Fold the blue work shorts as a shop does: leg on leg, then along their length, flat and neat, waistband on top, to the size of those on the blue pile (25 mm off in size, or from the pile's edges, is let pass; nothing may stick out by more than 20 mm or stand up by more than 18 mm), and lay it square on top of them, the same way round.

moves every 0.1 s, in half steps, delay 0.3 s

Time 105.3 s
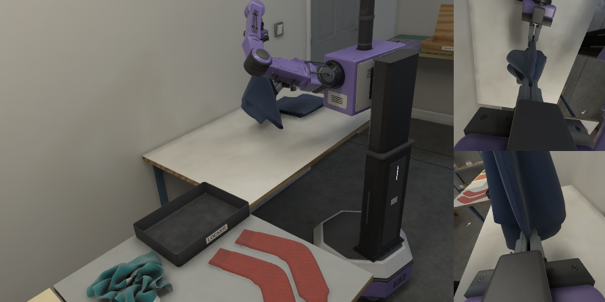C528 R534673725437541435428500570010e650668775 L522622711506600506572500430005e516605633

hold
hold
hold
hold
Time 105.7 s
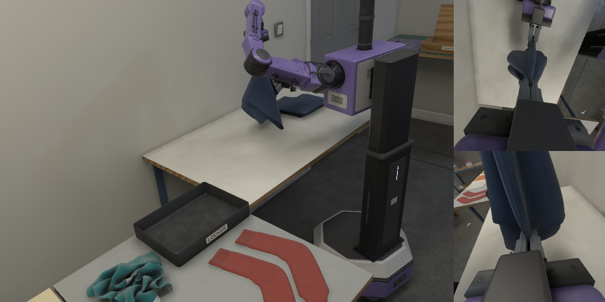C528 R534673725436541435428500570010e650668775 L523622711506600506572500430005e516605633

hold
hold
hold
hold
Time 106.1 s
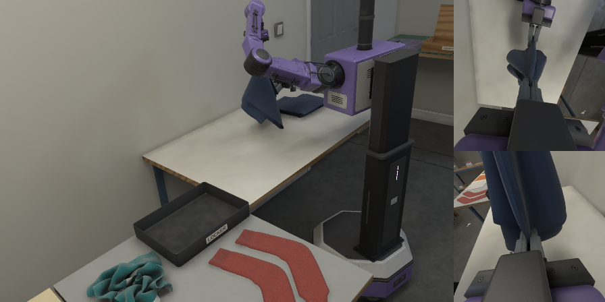C528 R534673724436541435428500570010e650668775 L523622711506600506572500430005e516605633

hold
hold
hold
hold
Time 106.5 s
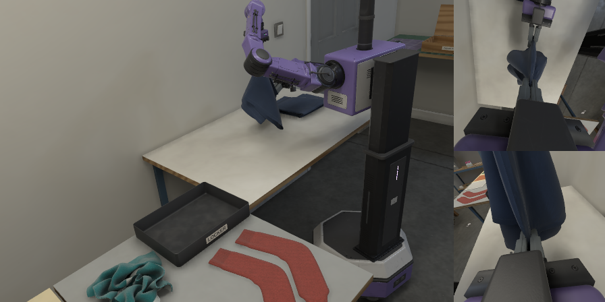C528 R534673724436541435428500570010e650668775 L523622711506600506572500430005e516605633

hold
hold
hold
R494500509502500499500e493500494 L492496508502500500500
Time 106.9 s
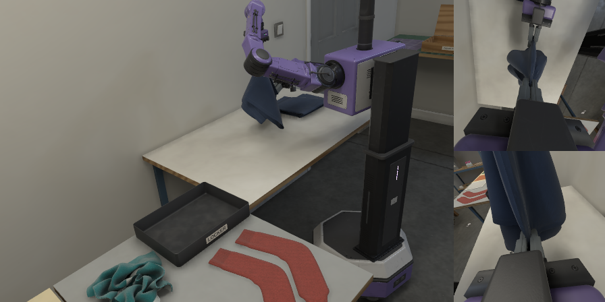C528 R534673724436541435428500570010e650668775 L523622711506600506572500430005e516605633

R487496519504500499500 L483496516504500501500
R480494528506500500500 L473494524505500503500
R475492533508500500500 L468494527505500503500
R474490537510500501500 L466494528505500505500
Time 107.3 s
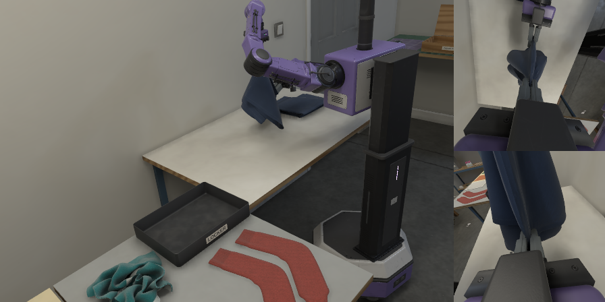C528 R534673725436541435428500570010e650668775 L522622712505600506572500430005e516605633

R472490538510500501500 L465494530505500505500
R471488540512500501500e474478495 L463496532507500506500
R471490542512500501500 L460496533507500506500
R470490544512502501500 L459498533509500506500
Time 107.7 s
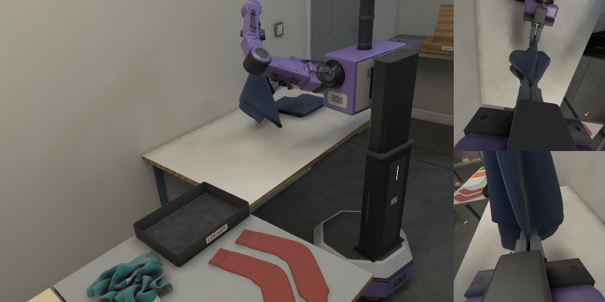C528 R530672729436543436428497570010e647666774 L518622716504600508572503430005e515604636

R468490543514502502500 L459496533508500508500e494508523
R468490545514502502500 L458496535508500508500
R468490545516502502500 L458496535510500509500
R469492548516502502500 L458498537510500509500
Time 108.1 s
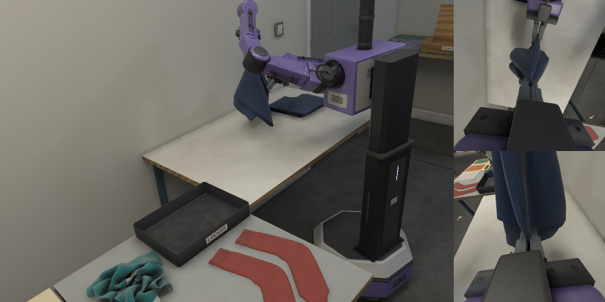C528 R526670736436547439428493569010e643662774 L512622721501599511571507430005e515604639

R467494547518502503500 L456498534510500511500
R469498548518502503500e471474486 L454498534510500511500
R467498547520502503500e470474482 L454496534512500511500
R466500551522504504500e470474482 L450500535514500512500
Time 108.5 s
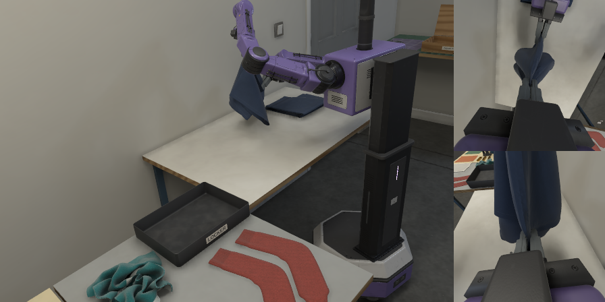C528 R521669743435551443429487569010e639657773 L505621726497599516571513431005e514605643

R464502553524504504500 L447504536515500514500
R461504554525504506500 L443510537516500517500
R461504556527504507500 L441512538518500517500
R461504554529506507500 L442518535518500517500e489530503
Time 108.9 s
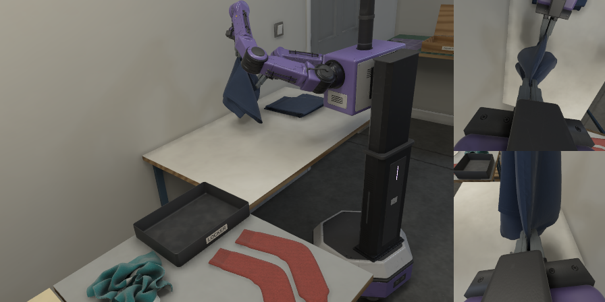C528 R515669751434556449430479568010e634653770 L497621732491597521570521432005e513606646

R466504553528506505500 L444522531518500517500
R474504545527508501500 L455526523515500514500
R484506537523508498500 L466528518512500511490
R499506529520510493500 L483532510
